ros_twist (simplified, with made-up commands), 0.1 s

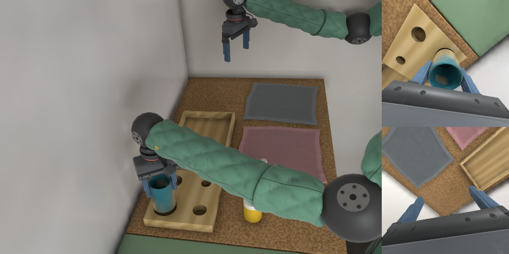R 830 115 244, 0 0 -100, 0 100 0, 110. L 691 700 105, 0 0 -100, 52 85 0, 65. Base. Camera 81 1180 875, 56 -58 -59, -76 -64 -10

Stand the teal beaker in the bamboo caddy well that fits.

right_twist: {linear: {x: 0.000, y: 0.000, z: 0.000}, angular: {x: 0.00, y: 0.00, z: 0.00}}
right_gripper: {position: 0.110}
left_twist: {linear: {x: 0.004, y: -0.003, z: -0.015}, angular: {x: 0.00, y: 0.00, z: 0.00}}
left_gripper: {position: 0.055}
cmd_vel: {linear: {x: 0.000, y: 0.000}, angular: {z: 0.00}}
